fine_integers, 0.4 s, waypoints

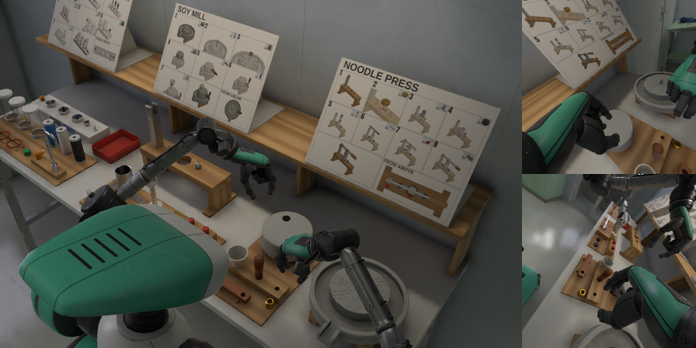R 457 -43 161, 1 5 -100, 14 99 5, 36, tips 15 21 125, 23 72 126, 6 73 125, -10 40 66, -21 39 59. L 564 141 247, -13 -34 -93, -85 52 -7, 18, tips 15 -24 124, 15 -69 126, 7 -43 74, -10 -41 66, -21 -39 60. Base. Camera -216 -482 1120, 61 48 -63, 63 -78 0
45686,-4310,16065,2150,31243,790,3624,1509,2100,12464,2347,7193,12591,605,7255,12524,-962,4021,6573,-2119,3942,5938,56437,14089,24675,13646,-24844,3460,1752,1477,-2376,12446,1516,-6945,12556,664,-4310,7364,-960,-4058,6564,-2100,-3881,5977,0,0,0

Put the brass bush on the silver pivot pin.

43749,903,10595,1381,31288,867,3578,1517,2106,12465,2346,7209,12594,601,7190,12517,-965,4022,6523,-2099,3935,5942,56425,19593,25776,13660,-21786,4996,1736,1492,-2398,12445,1512,-6901,12549,660,-4320,7385,-963,-4063,6565,-2077,-3874,5980,-5,4,-4
